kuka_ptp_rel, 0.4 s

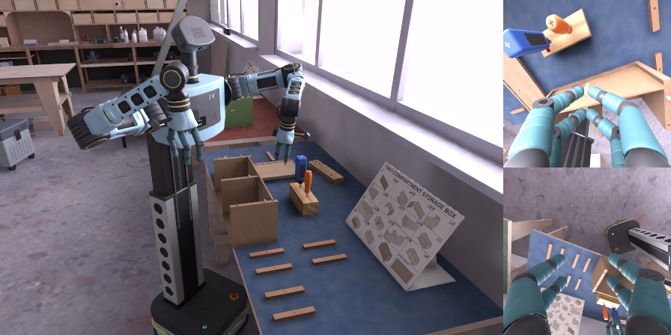R joints 127 81 -93 111 -72 115 54, 373 -373 1321, 6 3 -100, -94 34 -4, 60, tips 19 -38 131, 19 38 131, -19 38 131, -19 -39 131. L joints 107 37 -107 108 -72 86 2, 403 122 1138, -17 6 -98, 40 -91 -13, 4, tips 19 9 131, 19 -11 131, -19 -7 131, -19 5 131. Torso joints 859. Base. Camera 1063 -1058 1735, -51 75 -43, 83 56 -1

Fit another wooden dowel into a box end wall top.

R: GRIP(59.4)
L: PTP_REL {A1 -2.69, A2 -16.64, A3 0.12, A4 -5.52, A5 -5.37, A6 -7.27, A7 9.84}
L: GRIP(0.0)
